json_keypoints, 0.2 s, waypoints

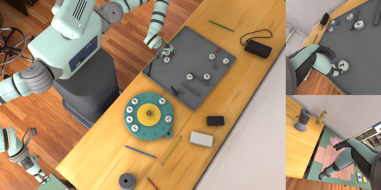R 361 -481 263, 1 0 -100, 94 -34 1, 81, tips 13 -10 103, 18 89 104, 3 90 105. L 388 362 53, 0 0 -100, -56 -83 0, 41, tips 13 -13 104, 20 -66 105, 6 -66 105. Base. Camera 718 -310 1198, -23 31 -92, 79 61 1
{"right": {"points": [360.0, -481.3, 382.6, 313.5, -464.0, 262.3, 408.2, -497.9, 262.9], "thumb": [12.6, -10.4, 103.3], "index": [17.8, 89.0, 104.3], "middle": [3.4, 89.6, 105.3]}, "left": {"points": [388.0, 362.3, 173.2, 371.1, 337.2, 53.2, 405.6, 387.6, 53.3], "thumb": [13.0, -12.6, 104.3], "index": [20.2, -66.1, 105.1], "middle": [5.6, -66.4, 105.2]}, "base": [0.0, 0.0, 0.000]}

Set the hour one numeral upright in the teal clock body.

{"right": {"points": [360.2, -481.4, 382.5, 313.7, -464.0, 262.3, 408.4, -497.9, 262.8]}, "left": {"points": [389.4, 361.1, 164.9, 372.3, 336.0, 44.9, 406.9, 386.6, 45.0], "thumb": [13.0, -12.1, 104.4], "index": [20.3, -66.2, 105.1], "middle": [5.6, -66.6, 105.1]}, "base": [-0.1, 0.0, 0.000]}
